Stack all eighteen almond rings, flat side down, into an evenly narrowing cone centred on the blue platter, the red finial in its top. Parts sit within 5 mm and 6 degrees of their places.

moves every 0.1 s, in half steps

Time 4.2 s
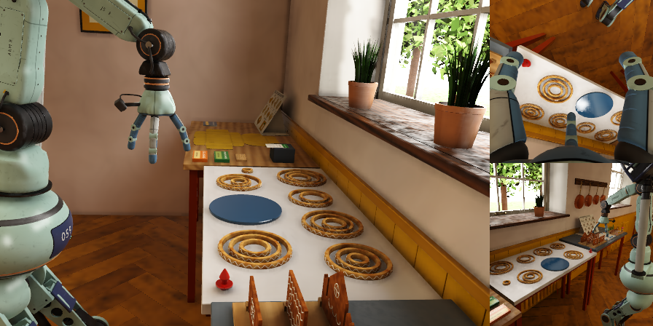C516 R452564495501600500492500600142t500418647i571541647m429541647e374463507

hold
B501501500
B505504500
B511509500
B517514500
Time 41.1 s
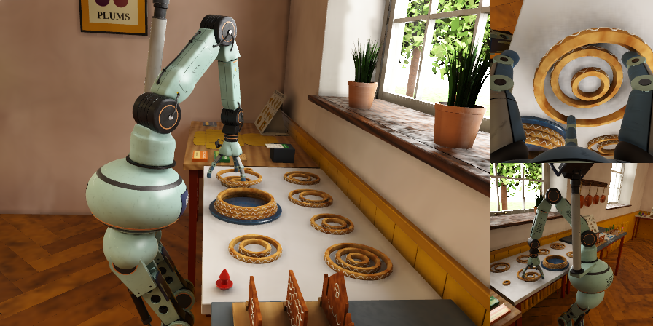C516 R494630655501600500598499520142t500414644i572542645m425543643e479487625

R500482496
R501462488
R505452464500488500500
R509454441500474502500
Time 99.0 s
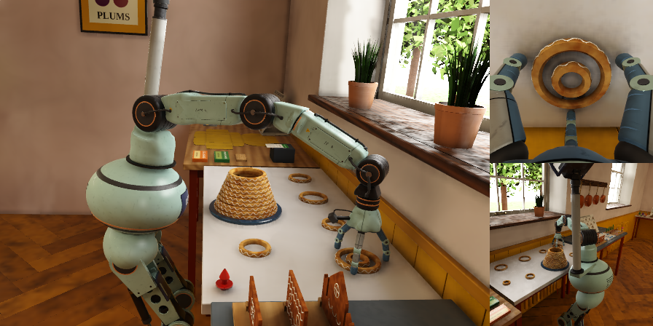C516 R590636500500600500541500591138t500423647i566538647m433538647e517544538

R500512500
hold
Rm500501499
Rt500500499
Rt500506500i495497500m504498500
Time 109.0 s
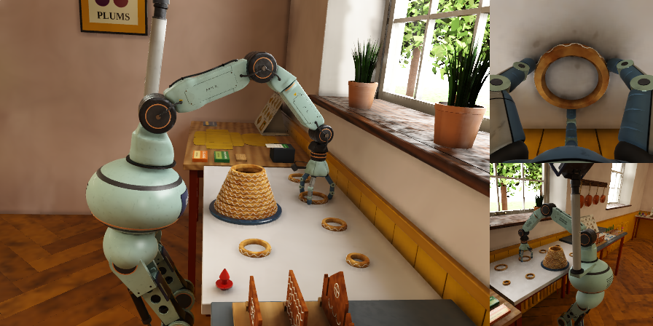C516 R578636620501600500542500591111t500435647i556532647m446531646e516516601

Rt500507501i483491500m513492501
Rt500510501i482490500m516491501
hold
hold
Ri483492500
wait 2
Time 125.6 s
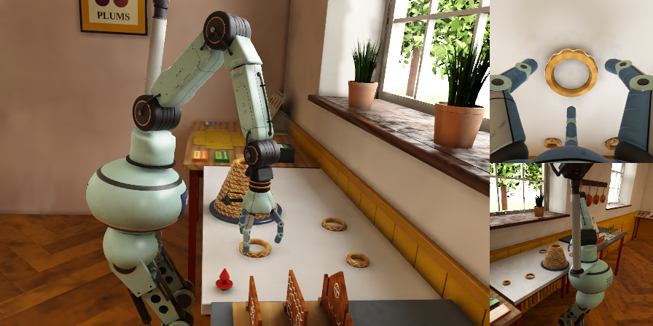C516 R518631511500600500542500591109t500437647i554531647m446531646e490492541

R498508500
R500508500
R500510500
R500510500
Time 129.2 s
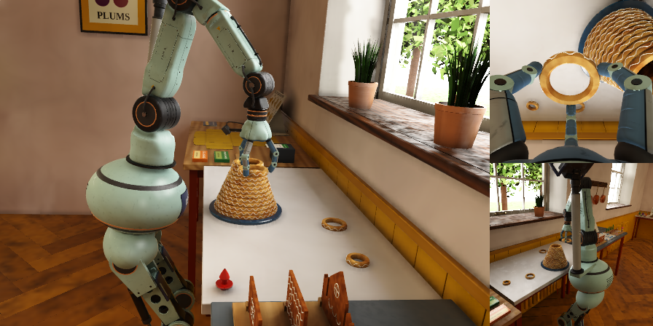C516 R515587548500600499542501591088t500445647i544524647m456525647e457465576

R493470596
R493484602
R493494604
R493504602
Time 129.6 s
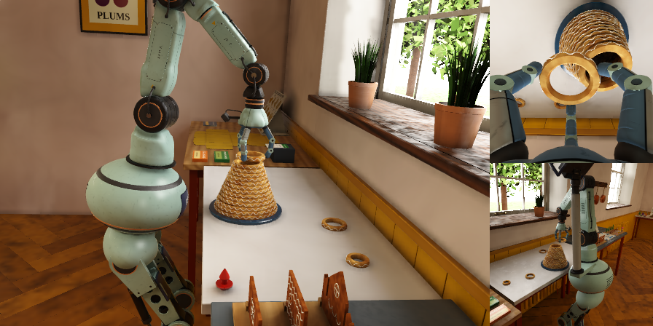C516 R513583567500600499542501591088t500445647i544524647m456525647e447463580

R494520584
R497536560
R499540534
R501534512
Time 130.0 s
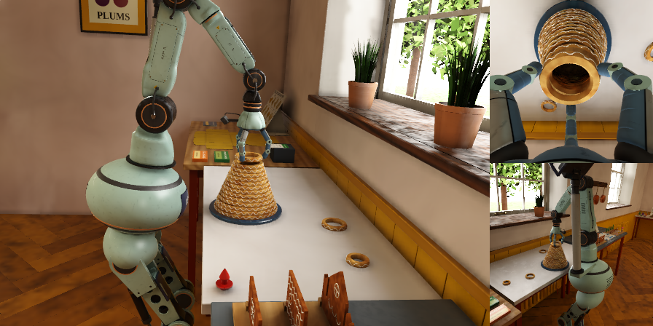C516 R512589583500600499542501591088t500445647i544524647m456525647e451464581

R500522504
hold
hold
R500504500
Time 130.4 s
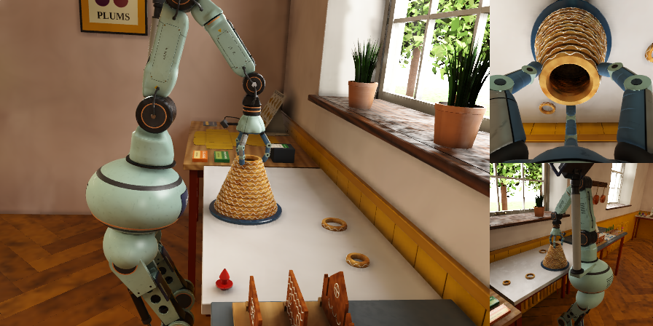C516 R512591584501600500542500591088t500445647i544524647m456525647e453464581

R500500500
hold
hold
hold
R500500500
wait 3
Ri487494498
Rt500504500i494497499m506497499
Rt500499500i501500500m499500500
Rt500497500i502501500m498501500
Rt500496500i503502500m497502500
hold
Rt500501500i503502500m497502500
Ri503502500m498502500
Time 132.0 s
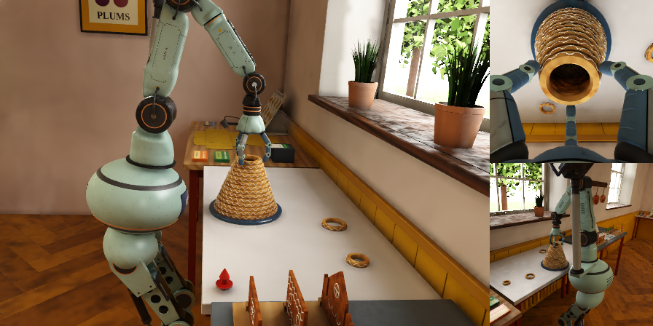C516 R512591584500600500542500591097t500442647i548527647m451527647e453464581

Ri502502500
R502488500
R502468498
R523456492
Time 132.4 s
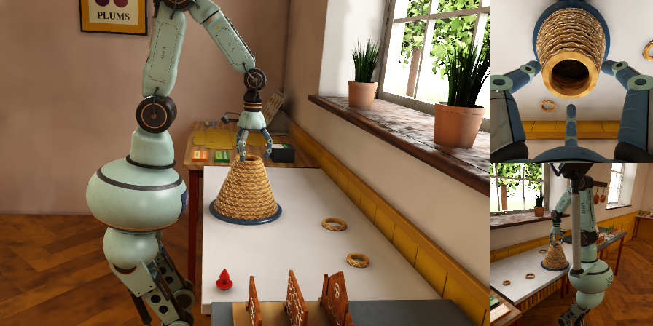C516 R513586583501600500542500591098t500443647i549528647m451528647e450464581

R554454483
R581468473
R597490467
R604508465
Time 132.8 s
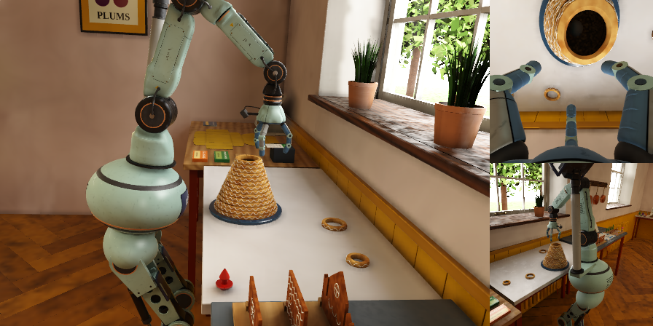C516 R531581577500600500542500591098t500443647i549528647m451528647e458466580

R604518465
R599532467
R593546466
R589560470
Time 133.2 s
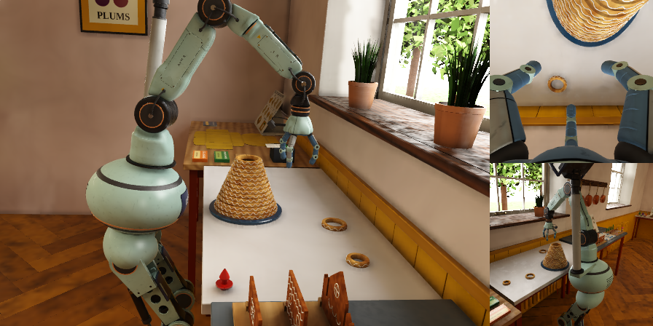C516 R552589570499600500542500591098t500443647i549528647m451528647e479474578

R583570473500500498500
R579574475
R577576473
R577576473
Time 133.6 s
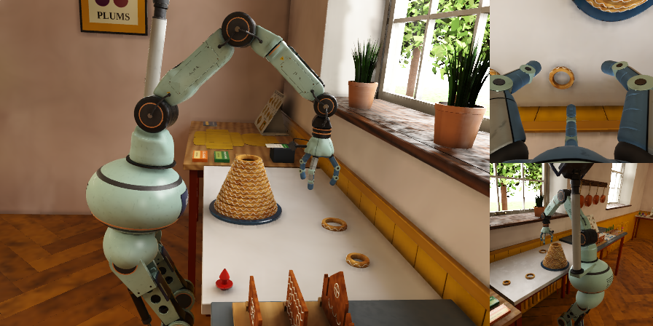C516 R569605564499600500542500591098t500443647i549528647m451528647e498489574

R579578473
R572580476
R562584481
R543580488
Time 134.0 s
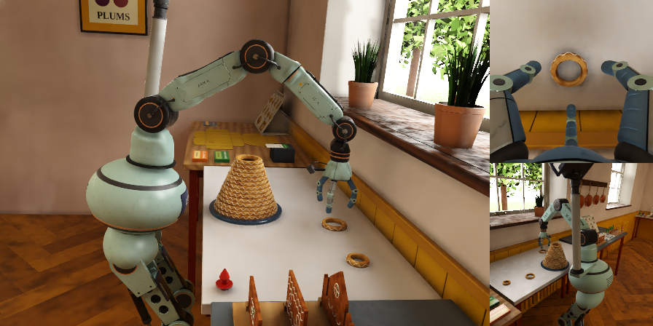C516 R584622559499600500542500591098t500443647i549528647m451528647e513507570

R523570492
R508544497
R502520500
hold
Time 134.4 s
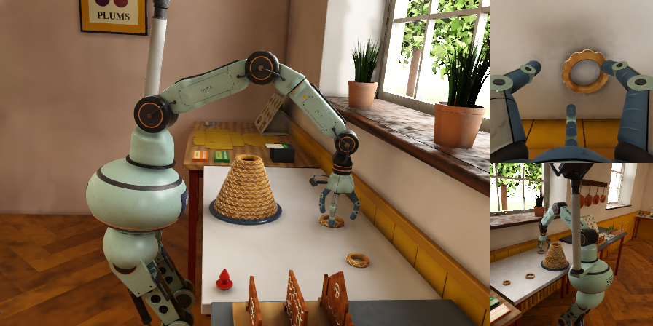C516 R586630559500600500542500591098t500443647i549528647m451528647e517515569

hold
hold
hold
R496496520
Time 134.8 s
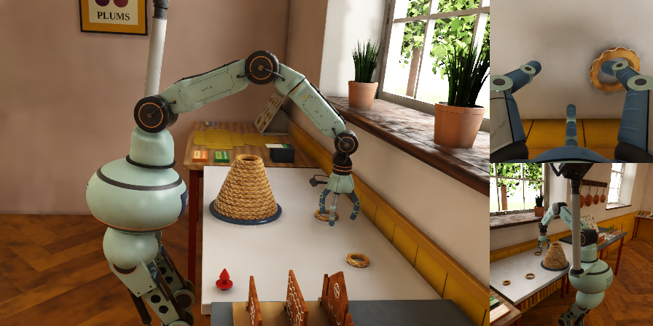C516 R586630559500600500542500591098t500443647i549528647m451528647e517515569

R492492539
R489490559
R488490567
R490502561500498500500
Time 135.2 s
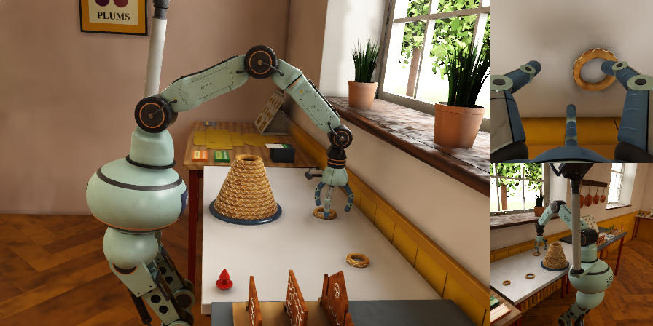C516 R583628572500600500542500591098t500443647i549528647m451528647e516511575

R492512545
R496510524500500500500
hold
hold
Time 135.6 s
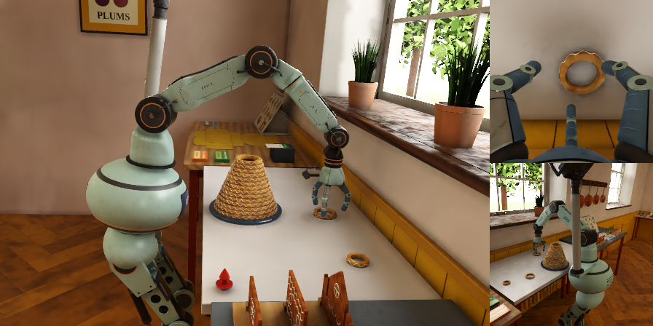C516 R583630577500600500542500591098t500443647i549528647m451528647e516511579

hold
R499494510
R498490520
R498498522
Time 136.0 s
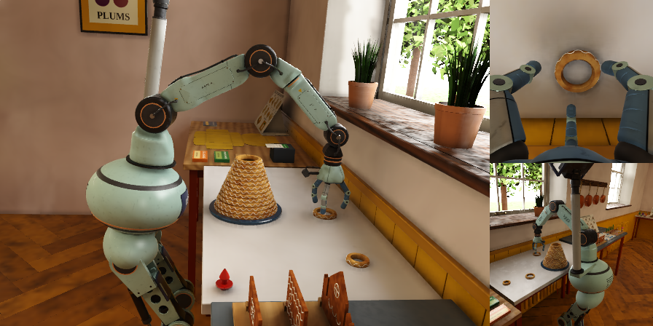C516 R582629579500600500542500591098t500443647i549528647m451528647e515510580

R498510518
R499510510
R500504504
hold
R500500500
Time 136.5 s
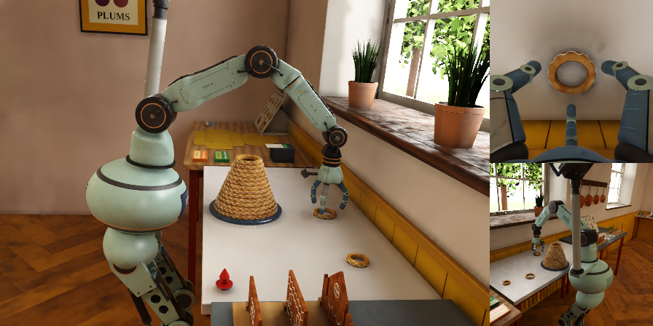C516 R582630581500600500542500591098t500443647i549528647m451528647e516511581

hold
R500504500
R500508500
R500510502
R500510502
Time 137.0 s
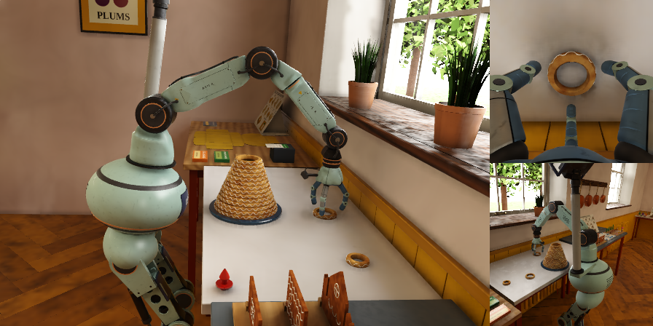C516 R582632581500600500542500591098t500443647i549528647m451528647e516512581

R500510500
R500510500
R500510500
R500510500
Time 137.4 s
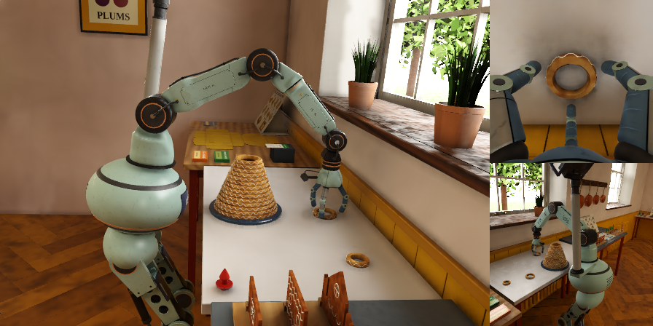C516 R582633582500600500542500591098t500443647i549528647m451528647e517513581

R500510500
R500510500
R500510500
R500508500
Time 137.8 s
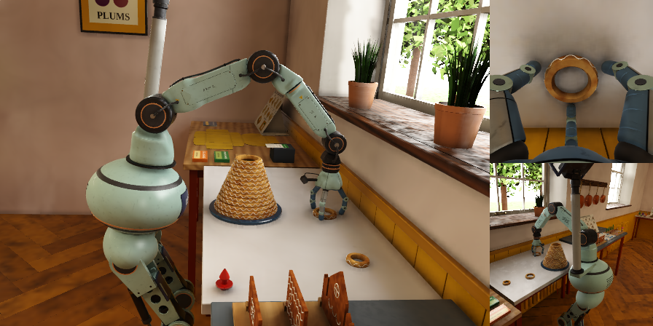C516 R582636582500600500542500591098t500443647i549528647m451528647e518515581

R500506500
hold
Rm499501500
hold
Rt500506500i495497500m505497500
Rt500512500i489494500m511494500
